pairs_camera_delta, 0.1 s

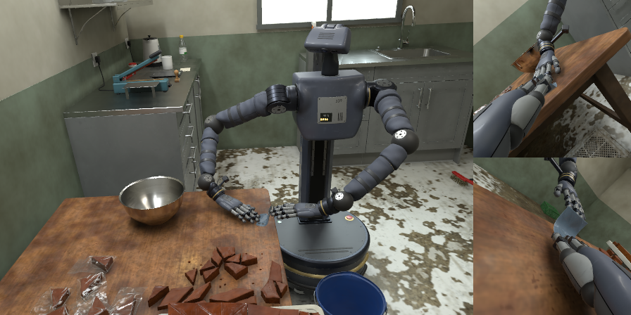R 14 273 1506, 28 94 19, 77 -10 -64, 30, tips 55 104 74, 27 144 97, 4 153 102, -18 145 98, -39 122 85. L 226 265 1420, -35 81 48, 90 42 -5, 30, tips 55 -104 75, 27 -144 97, 4 -153 102, -18 -145 98, -40 -123 85. Camera 1433, -5 -91 -42

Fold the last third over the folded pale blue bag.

R: position x=+1 y=+2 z=+0 rotation rx=+0.1 ry=+0.0 rz=+0.4 grip=-2 thumb thumb_x=+0 thumb_y=+0 thumb_z=+0 index index_x=+0 index_y=+0 index_z=+0 middle middle_x=+0 middle_y=-4 middle_z=+5 ring ring_x=+0 ring_y=+0 ring_z=-1 little little_x=+0 little_y=+0 little_z=+0 | L: position x=-5 y=+1 z=+1 grip=-1 thumb thumb_x=+0 thumb_y=+0 thumb_z=+0 index index_x=+0 index_y=+0 index_z=+0 ring ring_x=+0 ring_y=+0 ring_z=+0
